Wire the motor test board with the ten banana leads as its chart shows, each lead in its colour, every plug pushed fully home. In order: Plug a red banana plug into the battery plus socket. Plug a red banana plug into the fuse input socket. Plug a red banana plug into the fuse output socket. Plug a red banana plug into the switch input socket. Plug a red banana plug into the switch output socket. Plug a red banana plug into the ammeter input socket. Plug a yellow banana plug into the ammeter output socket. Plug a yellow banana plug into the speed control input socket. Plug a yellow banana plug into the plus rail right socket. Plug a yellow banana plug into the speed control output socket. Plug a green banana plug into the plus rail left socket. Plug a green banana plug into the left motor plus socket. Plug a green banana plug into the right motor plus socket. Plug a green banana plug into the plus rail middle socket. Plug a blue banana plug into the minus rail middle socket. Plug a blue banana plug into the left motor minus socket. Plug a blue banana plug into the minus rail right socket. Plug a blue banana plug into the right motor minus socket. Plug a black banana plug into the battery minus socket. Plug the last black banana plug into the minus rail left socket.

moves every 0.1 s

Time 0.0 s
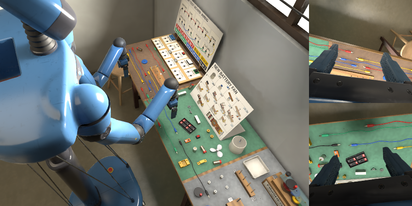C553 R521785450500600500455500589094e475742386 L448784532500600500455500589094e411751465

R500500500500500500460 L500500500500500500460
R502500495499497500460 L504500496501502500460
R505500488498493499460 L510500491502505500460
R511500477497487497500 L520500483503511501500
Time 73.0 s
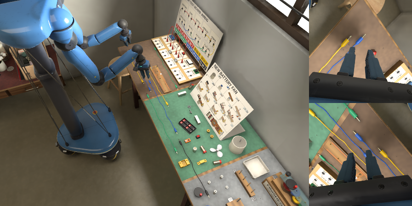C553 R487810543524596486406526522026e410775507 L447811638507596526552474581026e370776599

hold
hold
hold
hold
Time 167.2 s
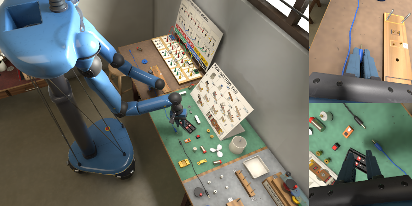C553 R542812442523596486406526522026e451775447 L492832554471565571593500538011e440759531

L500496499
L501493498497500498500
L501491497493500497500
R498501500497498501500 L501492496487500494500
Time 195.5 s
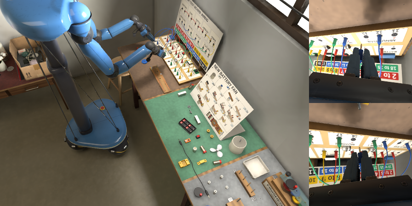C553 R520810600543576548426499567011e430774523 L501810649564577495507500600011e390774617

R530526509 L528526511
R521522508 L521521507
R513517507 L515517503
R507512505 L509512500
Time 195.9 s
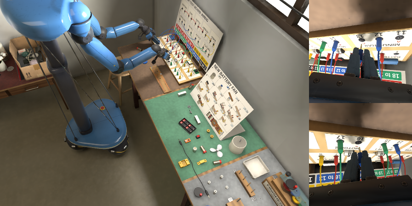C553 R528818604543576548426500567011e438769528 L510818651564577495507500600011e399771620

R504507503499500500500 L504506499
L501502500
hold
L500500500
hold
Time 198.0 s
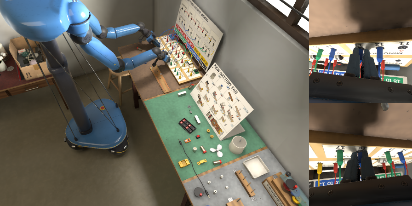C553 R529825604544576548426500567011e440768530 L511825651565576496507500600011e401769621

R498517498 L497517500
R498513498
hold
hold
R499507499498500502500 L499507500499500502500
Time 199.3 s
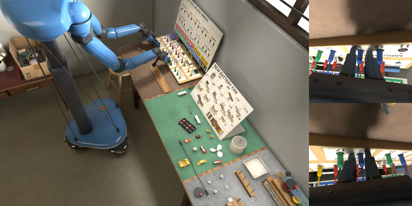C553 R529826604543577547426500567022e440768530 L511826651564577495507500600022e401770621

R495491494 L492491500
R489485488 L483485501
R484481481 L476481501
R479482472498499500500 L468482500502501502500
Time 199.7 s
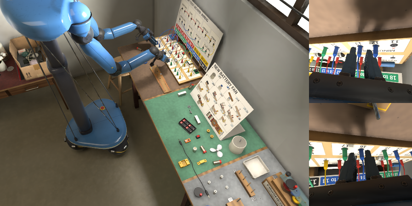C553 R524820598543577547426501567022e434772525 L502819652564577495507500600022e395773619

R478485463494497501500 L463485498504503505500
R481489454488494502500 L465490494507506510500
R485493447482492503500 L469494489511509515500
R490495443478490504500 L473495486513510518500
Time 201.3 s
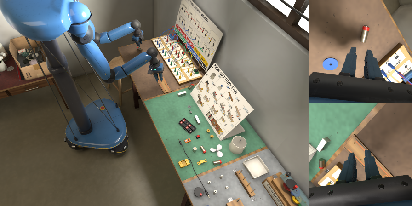C553 R510811536523596486406526522022e426776514 L470811637507596527553474581022e390775609

B500498500
B500494500
B500490500
B499486500
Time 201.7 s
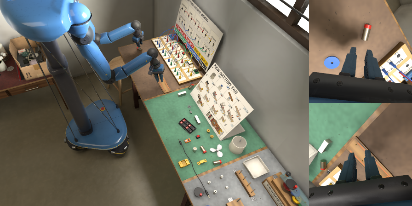C553 R511811535523596485406526522022e427776512 L471811635507596526553474581022e391775607

B499482500
B499478500
B499474500
B498470500
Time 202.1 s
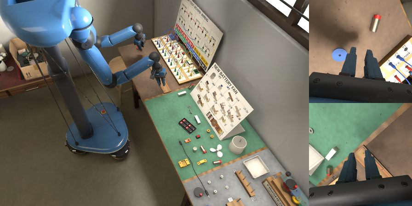C553 R515811524523596486406526522022e430776503 L475811625507596526553474581022e394775598

B499467500
B499464499
B498460499
B498457500
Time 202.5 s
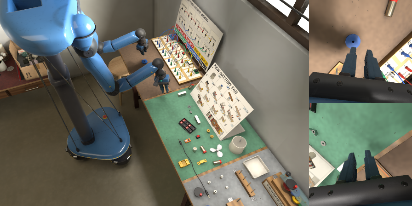C553 R519811510523596485406526522022e435776488 L480811611507596526553474581022e399775583

B498454500
B498451500
B498448500
B498446500
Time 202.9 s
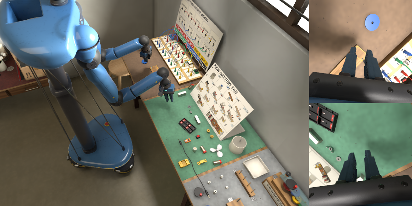C553 R527811490523596486406526522022e442776467 L487811591507596527553474581022e407775563

B497445499
B497443499
B498441500
B498439500
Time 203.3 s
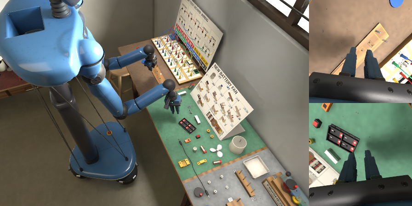C553 R536811463523596486406526522022e451776444 L496811564507596527553474581022e415775539

B497438499
B497438499
B497437500
B497437500
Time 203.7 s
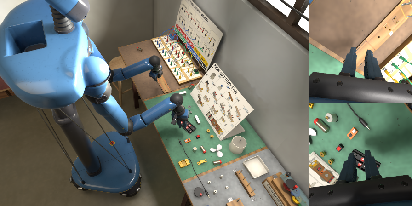C553 R545811436523596486406526522022e460776417 L506811537507596527553474581022e424775513

B497437500
B498437499
B498437499
B498439500
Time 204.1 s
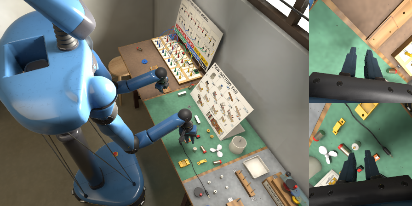C553 R555811410523596486406526522022e469776391 L515811511507596527553474581022e434775486

B497440500
B497441499
B497442500
B498445500
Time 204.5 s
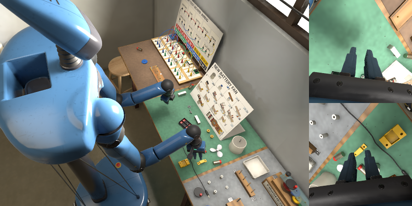C553 R563811385523596486406526522022e477776366 L524811486507596527553474581022e442775462

B498447499
B498449499
B498451500
B498454500
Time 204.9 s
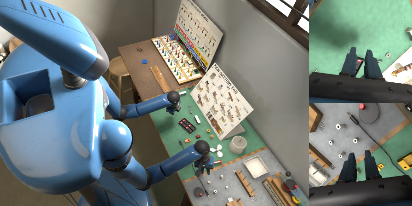C553 R571811364523596486406526522022e485776345 L531811465507596527553474580022e450775440

B498457500
B498461500
B498464500
B499467500
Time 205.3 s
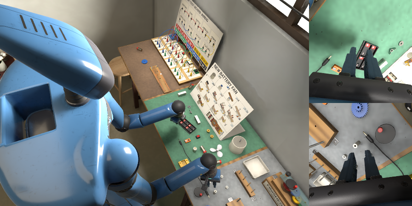C553 R576811348523596486406526522022e491776328 L537811449507596527553474580022e456775424

B499470500
B499475499
B499479499
L499500501 B499483500
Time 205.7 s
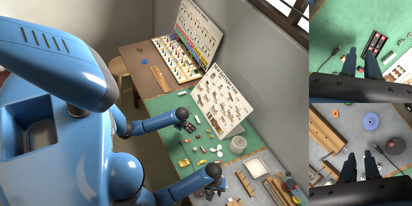C553 R579811338523596486406526523022e495776317 L540811440507596527554474580022e460775413

B499486500
R499499501 B500490500
B500495500
hold
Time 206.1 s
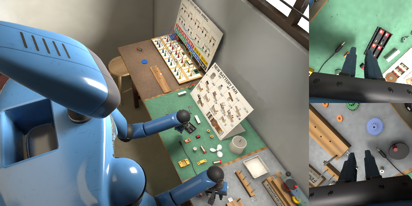C553 R581811334523596486406526523022e496776313 L542811435507596527554474580022e461775408

hold
hold
hold
hold
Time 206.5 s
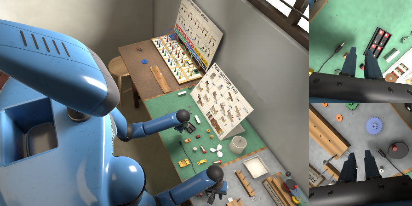C553 R580811335523596485406526523022e496776313 L541811436507596526553474580022e461775408

hold
R500500501 L500502498502502503504
R499500503 L499504496504505507500
R499500506 L499508493508508512500
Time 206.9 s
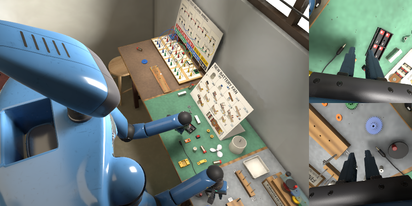C553 R580811335523596485406526523022e496776313 L541812435502595531559474576026e462775408

R499501507 L498511490511510516500
R500502508 L499512487512512518500
R500502508 L499512487512513520500
R499501508 L499513487513514520500
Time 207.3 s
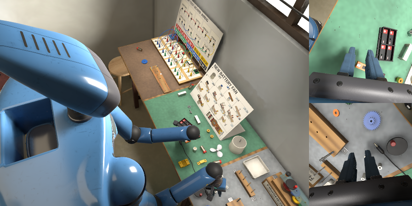C553 R580812339523596485406526523022e497776314 L541818429483585549579482559026e470772404

R498501507 L499513487513514520500
R499500505500499500500 L499512487512513519500
R499500503 L500511488511511517500
L500509491508509513500
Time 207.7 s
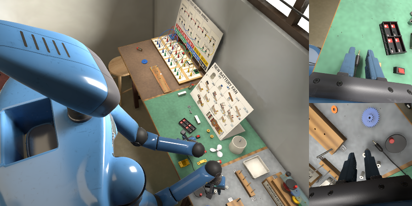C553 R580812341523596485406526522022e497776315 L541823424472568568591496541026e479768398

L500506494505506509500
L500503497503503504500
hold
hold
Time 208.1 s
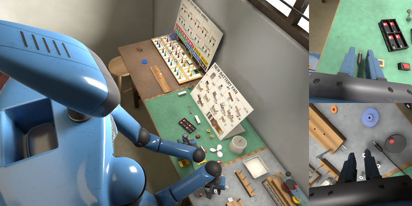C553 R580812341523596486406526522022e497776315 L541825423472564572593500537026e482766396

hold
R500500500 L501503501499499500492
L502507502
L501509502
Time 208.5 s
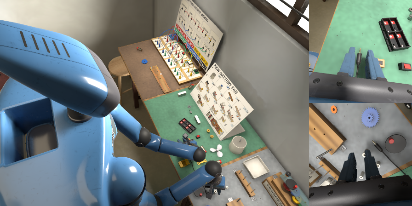C553 R580812341523596486406526522022e497776315 L541826423471565571593500538026e483765396

L500510501
L500509500
L500507500
L500508500
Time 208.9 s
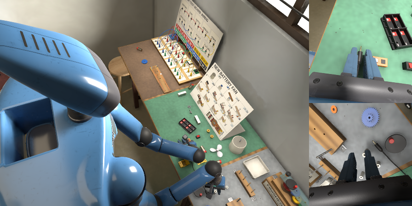C553 R580812341523596486406526522022e497776315 L541831424471564571593500538018e485764396

L500509500
hold
L500501499
hold
L499500500500500500483
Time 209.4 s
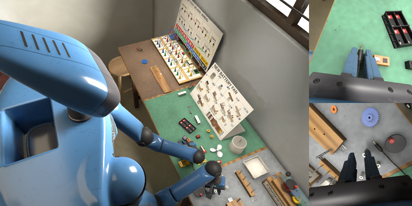C553 R580812341523596486406526522022e497776315 L541832424471564571593500538018e486764395

hold
L500500500
hold
hold
hold
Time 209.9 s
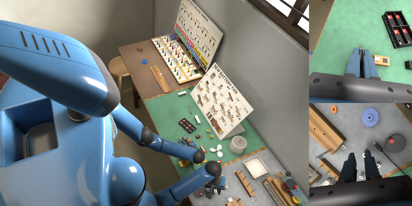C553 R580812341523596486406526522022e497776315 L541832424471564571593500538011e486763395

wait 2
L500498499
L500496499
L501493498498500499500
L501491498495500497500
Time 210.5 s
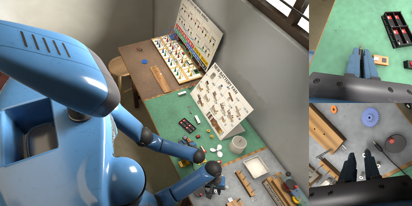C553 R580812341523596486406526522022e497776315 L542831423471566570593500538011e485764396

L500492498488500495500
L500493498482500493500
L500495499478500491500
L501497498475500490500
